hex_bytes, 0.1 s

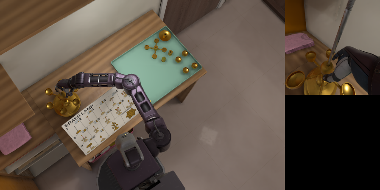R -350 1518 498, -22 91 -36, -84 0 54, 34, tips 13 7 105, 13 71 105, 5 37 61, -8 35 53, -19 34 48. Base. Camera 1688, 6 95 31, 100 -6 0

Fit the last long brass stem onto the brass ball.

7537DF742800800800A93800800800800800800800800800800800800800800800800800800
